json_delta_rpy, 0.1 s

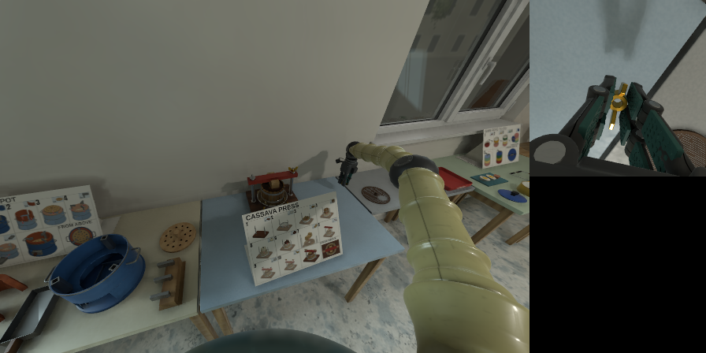R 937 -635 80, -1 1 -100, 36 -93 -2, 17. Base. Camera 137 -14 779, 79 -11 -60, -14 -99 0

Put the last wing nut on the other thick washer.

{"arm": {"position": {"x": -10.4, "y": 13.0, "z": 4.2}, "rotation": {"roll": 0.0, "pitch": 0.0, "yaw": -0.7}, "grip": 0.00}}
